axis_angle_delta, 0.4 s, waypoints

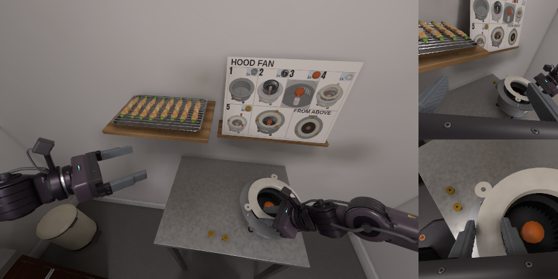R 360 -196 187, 34 47 -81, 81 -59 0, 36. L 392 193 447, 56 -80 -22, -79 -60 14, 110. Base. Head 0 44. Camera 134 -1 776, 72 0 -70, 0 -100 0

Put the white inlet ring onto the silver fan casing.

right position: -0.2 -0.8 -1.7; rotation: -0.29 0.02 0.96 1.9; gripper: 2.6
left position: 0.2 0.1 -0.1
base: 0.0 0.0 0.0
